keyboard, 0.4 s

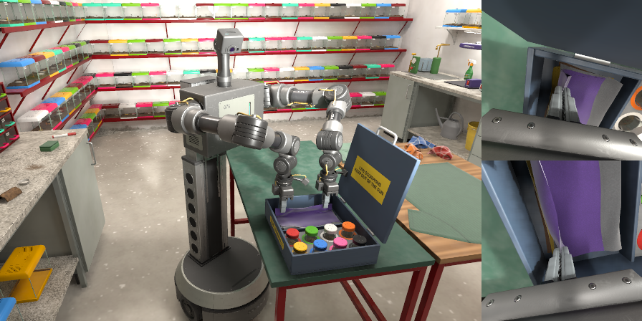R 170 738 1124, 0 100 0, 17 0 -99, 2. L 352 738 1157, 0 100 0, 17 0 -98, 2. Base. Camera 799, 0 42 91, 100 0 0

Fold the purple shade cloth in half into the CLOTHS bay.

R> a2 r5 w9 x1 L> a2 r4 w9 x1
